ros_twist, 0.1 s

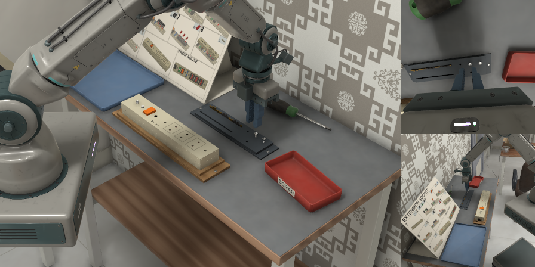R 541 256 64, -1 0 -100, 63 -78 0, 16. Base. Camera 435 -976 951, -1 80 -60, 100 1 -1

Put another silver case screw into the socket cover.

twist: {linear: {x: 0.010, y: 0.000, z: -0.039}, angular: {x: 0.00, y: 0.00, z: 0.00}}
gripper: {position: 0.016}
cmd_vel: {linear: {x: 0.000, y: 0.000}, angular: {z: 0.00}}
